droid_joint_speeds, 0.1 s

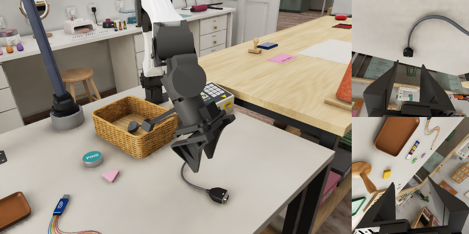R joints -32 -42 144 35 57 14, 291 -324 126, 78 16 -61, 28 78 56, 75. L joints 25 30 78 47 110 34, 502 128 76, 50 14 -85, -24 97 2, 52. Camera 844 -187 448, -70 52 -49, 61 79 -4

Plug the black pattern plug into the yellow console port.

[0.00, 0.00, 0.00, 0.00, 0.00, 0.00, 0.00, -0.05, 0.24, -0.27, -0.11, 0.09, -0.10, 0.31]
